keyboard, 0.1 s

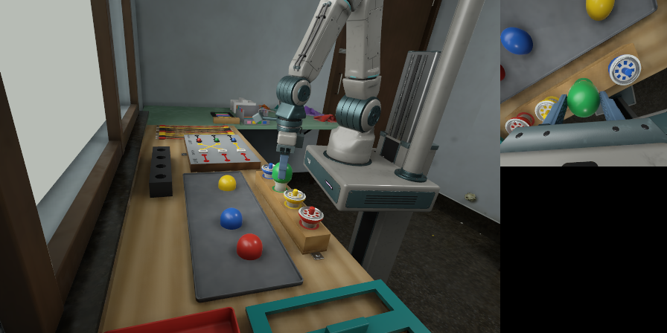R 119 296 701, 0 100 0, 16 0 99, 57. Camera 408, 3 39 92, 100 -8 0

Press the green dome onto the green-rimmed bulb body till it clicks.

> x2
